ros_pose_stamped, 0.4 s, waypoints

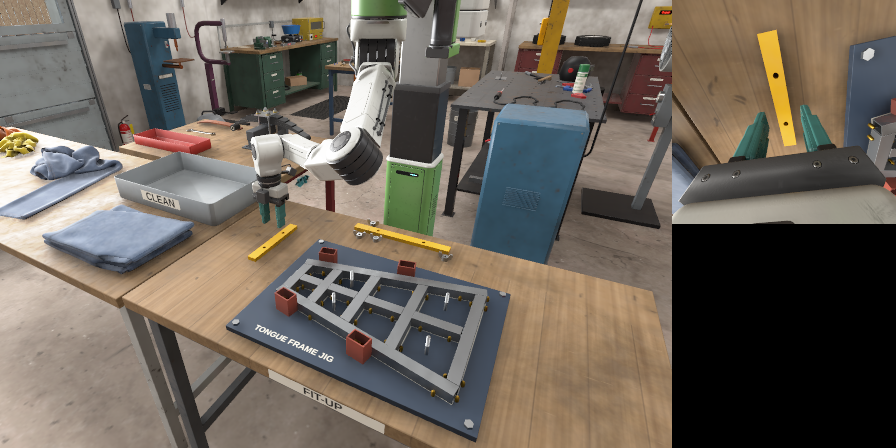R 555 -221 82, 0 0 -100, 0 100 0, 46. Base. Camera 1353 443 658, -76 -42 -50, -48 87 -1
pose: {position: {x: 0.5546, y: -0.2212, z: 0.0822}, orientation: {x: -0.001, y: -1.000, z: 0.001, w: 0.000}}
gripper: {position: 0.0455}
base: {forward: 0.0000, left: 0.0000, turn_left: 0.000}

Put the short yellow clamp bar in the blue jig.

pose: {position: {x: 0.5567, y: -0.2278, z: 0.0143}, orientation: {x: -0.004, y: -1.000, z: 0.000, w: 0.001}}
